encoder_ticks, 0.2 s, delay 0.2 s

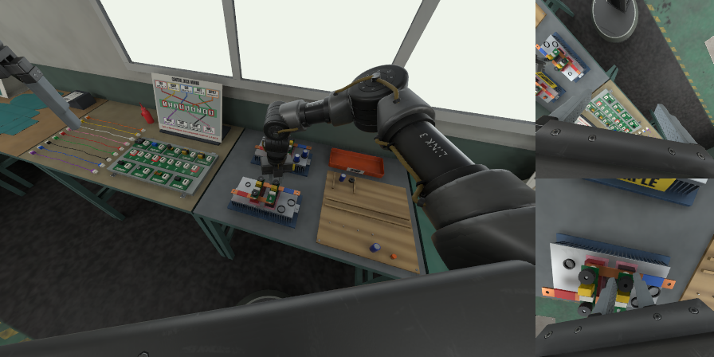R joints 93 8 -119 80 -63 7 -16, 561 -103 945, 0 0 -100, -1 -100 0, 30. L joints 161 37 -130 115 -80 51 165, 400 321 1361, 0 0 -100, -22 98 0, 110. Torso joints 844. Base. Camera 125 -10 1533, 61 -8 -79, -14 -99 0
3103,2135,698,2958,1335,2130,1868,30,3874,2469,567,3351,1138,2626,3921,110,844,0,0,2048

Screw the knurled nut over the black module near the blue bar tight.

3122,2124,657,2967,1373,2150,1736,30,3874,2468,567,3350,1138,2626,3920,110,844,0,0,2048
